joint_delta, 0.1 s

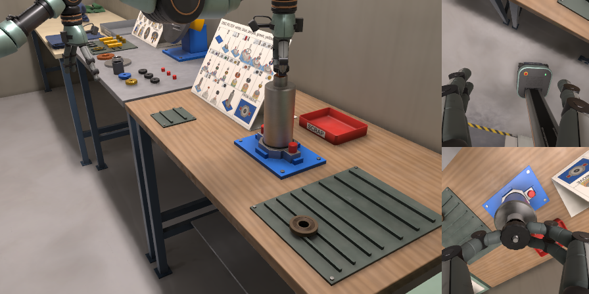R joints 54 10 44 6 -99 -43, 659 -341 236, 0 0 -100, 81 58 0, 30, tips 0 -25 129, 12 22 130, -12 22 130. L joints 10 5 105 5 -115 91, 458 259 180, 0 0 -100, 0 -100 0, 126, tips 0 75 145, 12 -74 147, -12 -74 147. Torso joints 928. Base. Camera -168 -852 550, 66 58 -48, 64 -76 -3

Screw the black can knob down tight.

R499500501501499779485t500511495i500491496m500491496 L500500500501500500500
